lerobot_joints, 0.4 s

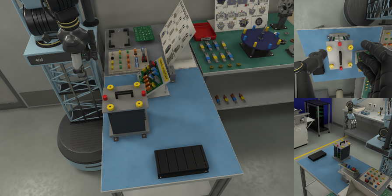R joints -6 2 22 123 3 60 -147, 442 218 413, -10 1 -100, -99 11 10, 79, tips 0 -52 176, 30 50 178, 0 50 178, -30 50 178. Torso joints 629. Base. Camera 1102 378 928, -66 7 -75, 14 99 -4
{"j1.pos": -6.3, "j2.pos": 2.0, "j3.pos": 22.0, "j4.pos": 123.0, "j5.pos": 2.7, "j6.pos": 59.9, "j7.pos": -147.1, "grip.pos": 52, "thumb_x.pos": 0.0, "thumb_y.pos": -52.3, "thumb_z.pos": 176.0, "index_x.pos": 30.3, "index_y.pos": 50.2, "index_z.pos": 177.9, "middle_x.pos": 0.0, "middle_y.pos": 50.2, "middle_z.pos": 177.8, "ring_x.pos": -30.3, "ring_y.pos": 50.0, "ring_z.pos": 177.8, "t1.pos": 629.0, "forward.pos": 0.0, "left.pos": 0.0, "turn_left.pos": 0.0}

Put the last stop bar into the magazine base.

{"done": true}
